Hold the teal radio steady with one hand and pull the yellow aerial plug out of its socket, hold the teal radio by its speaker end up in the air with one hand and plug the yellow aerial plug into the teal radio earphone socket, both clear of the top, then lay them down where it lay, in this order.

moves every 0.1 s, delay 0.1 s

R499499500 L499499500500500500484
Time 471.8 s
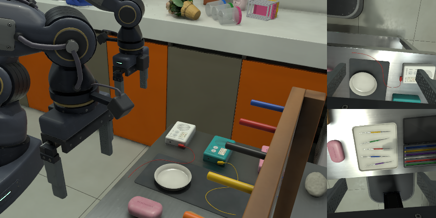C529 R467589357500600500454500411110e396512329 L478603454500600500545500589110e411504458

L503501500500502500500
L509505501500506499500
R498500499 L518510502499512498500
L527513504498518498500
L537519505498524497500
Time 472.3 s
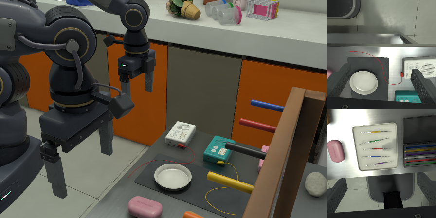C529 R467589357500600500454500411110e396512329 L483606455501600499555500583094e415505458

L546523505497530496500
L550526506497533497500
L552527507497534497500
L553528507496534497500
L552527506495534497500
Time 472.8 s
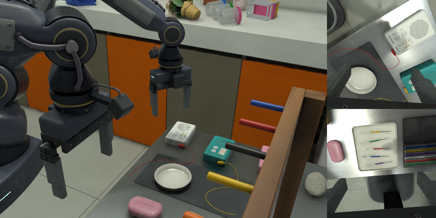C529 R467589357500600500454500411110e396512329 L508619458503600492590501543094e439514459

L553527506495535498500
L551526506496534498500
L550526505496533499500
L546523505496530500500
L540521505496527500500
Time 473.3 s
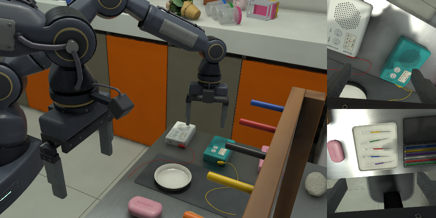C529 R467589357500600500454500411110e396512329 L534633462497599483599501485094e463539464

L532517504497522500500
L523512504498516500500
L515507502499511499500
L508503501500506499500
hold
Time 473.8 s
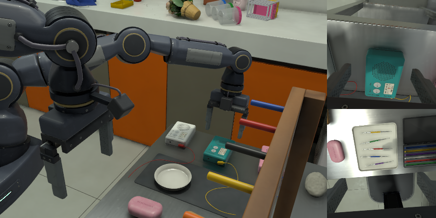C529 R467589357500600500454500411110e396512329 L548640464491598481589500455094e477568460

hold
hold
hold
L498499499
L497498499
hold
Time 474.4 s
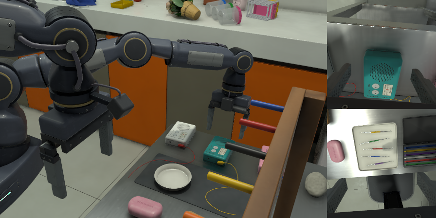C529 R467589357499600500454500411110e396512329 L548640464490598482589500455094e478571459

hold
hold
L498507498500500500496
L499515495500500500490
L498522494
L497523494
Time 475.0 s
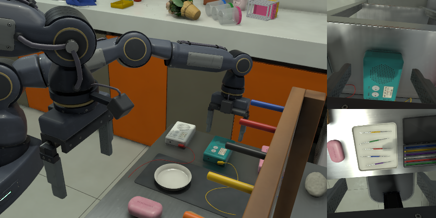C529 R467589357500600500454500411110e396512329 L548643463490598481589500455094e478571459

L496519496
L497513497
L498506498
L498502499
hold
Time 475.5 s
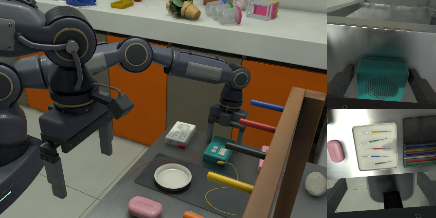C529 R467589357499600500454500411110e396512329 L548652461490598481589500455084e478574459

L499499499500500499460
L499499499500500499460
L499499500500500500460
hold
L498499499500500500460
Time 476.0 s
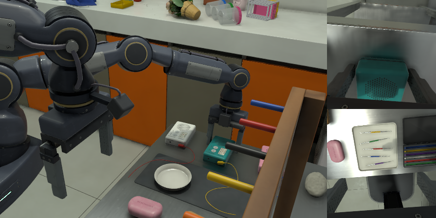C529 R467589357499600500454500411110e396512329 L548652461491598481589500455074e478574459

L498499499500500500490
L498499499500500500490
L498499499500500500490
hold
hold
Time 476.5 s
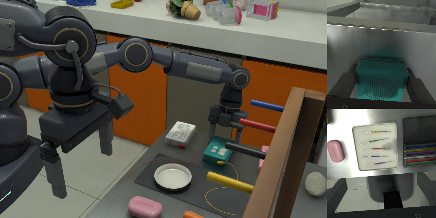C529 R467589357499600500454500411110e396512329 L548652461491598481589500455070e478574459

hold
hold
R504499505499495499460 L499491500
R509500511498489499460 L499483500
R516502519497481498460 L498472498
R522503525496475497462 L495467496
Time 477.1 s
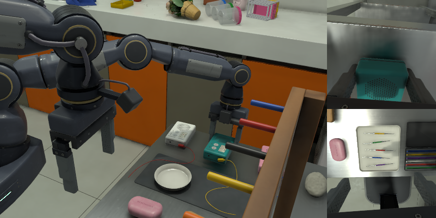C529 R470589360500600499464499407093e398513330 L548648461491598482589500455070e478572459

R529507531495469495500 L489464489
R534511537495465493500 L482467483
R536516540495462492500 L475473476
R537520542496460492500 L472481472
R537524541497461491500 L471490471
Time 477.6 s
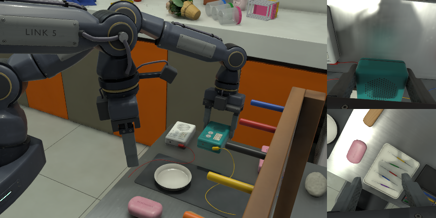C529 R487595378513599494522491403062e411522341 L540633453491598482589500455070e472552460

R537528542499461491500 L471495471
R537532543500461491500 L471497471
R536535542501462491500 L472498472
R530532535502469492500 L477498477
R523528528503475493500 L481498481
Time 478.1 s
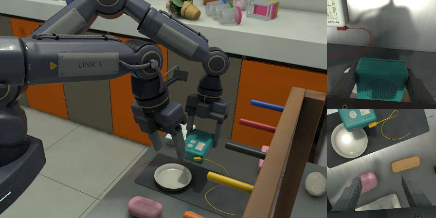C529 R506611399527596507576483438062e424539351 L526632439491598482589500455070e464537458

R515520519502483495500 L487498487
R509512511502489497500 L492498492
R504504506501495498500 L495498496
L497499498499500500500
hold
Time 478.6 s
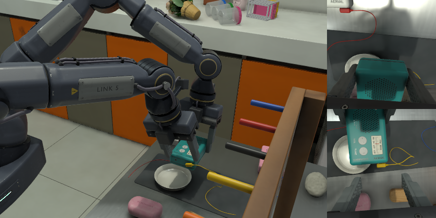C529 R512619407530594515587479456062e430550354 L522632434491598482589500455070e462533457

hold
hold
L499498500
R498499499
R497498499
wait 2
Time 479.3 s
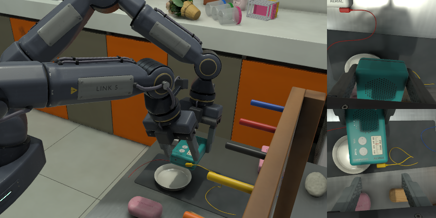C529 R512619407530594515587479456062e430550354 L522632434491598481589500455070e462533457

hold
R500503501500500500466
R502508502
R504513503
R505514503
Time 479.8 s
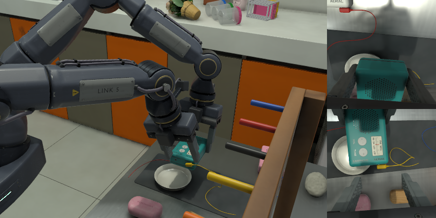C529 R513621407530594515587479456062e430551355 L522632434491598481589500455070e462533457

R504514502
R503513502
R502510501500500500500
R502508501
R501505501
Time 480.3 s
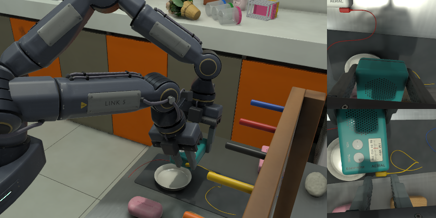C529 R515628409530594515587480456028e432557358 L522632434491598481589500455070e461533457

R500503501
R499501500
hold
R498499500500500500472
hold
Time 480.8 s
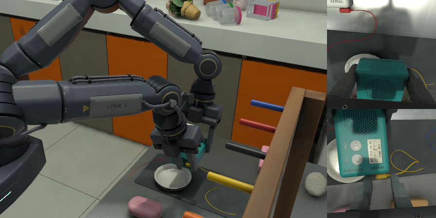C529 R516629409530594515587480456028e432559359 L522632434491598481589500455070e461533457

hold
R499499499
hold
hold
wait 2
R497499497
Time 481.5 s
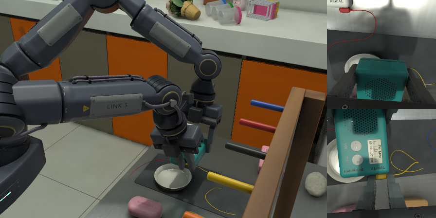C529 R516629409530594515587480456017e432560359 L522632434491598481589500455070e462533457

R496499495
R495499492499500500500
R493500489
R492500486
R492500484500500501500
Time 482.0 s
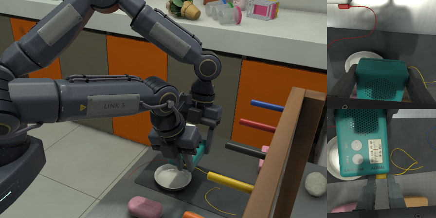C529 R514629407531594516587479456017e432557357 L521632432490597480588500453070e462533457

R494500488
hold
hold
hold
hold
R492499503
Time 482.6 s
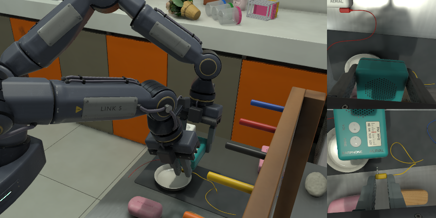C529 R513629404529594516587480456017e432554353 L522632434491598481589500455070e462533457

R485499507500499499500
R482498510
R485498511500499500500e498496501
R491499511
R496500509
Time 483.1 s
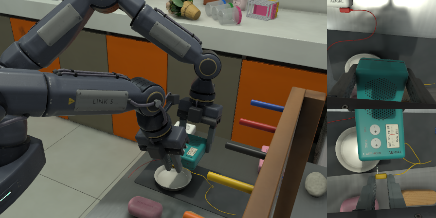C529 R507629408530594516588480457017e430550352 L522632434491598481589500455070e461533457

R498499506
hold
hold
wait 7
R499498499
R499498498500501500500
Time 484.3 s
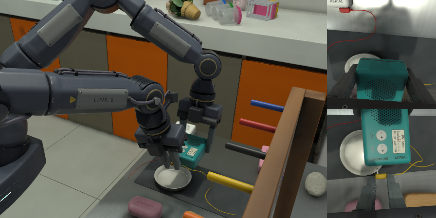C529 R507629410529594516588480457017e430551354 L522632434491598481589500455070e461533457

hold
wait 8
R499499501
R499500501
hold
hold
